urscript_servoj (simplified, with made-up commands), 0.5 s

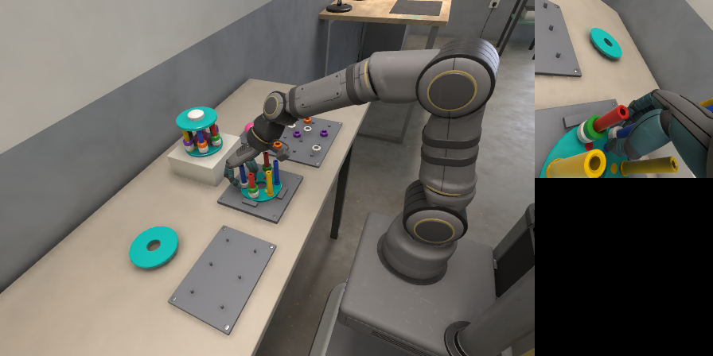R joints -4 3 -11 116 39 37 -65, 477 28 44, 0 0 -100, 85 52 0, 21, tips 13 21 104, 18 53 105, 3 57 105. Torso joints 435. Base. Camera 163 454 545, 36 -63 -68, -90 -44 -7
servoj([-0.0675, 0.0552, -0.1876, 2.0283, 0.6868, 0.6429, -1.1370])
rq_move(188)
set_thumb([0.013, 0.021, 0.104])
set_index([0.018, 0.053, 0.105])
set_middle([0.003, 0.057, 0.105])
set_torso([0.435])
set_base([0.000, 0.000, 0.0000])

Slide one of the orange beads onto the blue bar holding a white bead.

servoj([-0.0309, -0.0110, -0.2310, 1.8371, 0.5497, 0.8916, -1.0053])
rq_move(144)
set_thumb([0.013, 0.015, 0.104])
set_index([0.018, 0.063, 0.105])
set_middle([0.003, 0.063, 0.105])
set_base([0.000, 0.000, -0.0002])
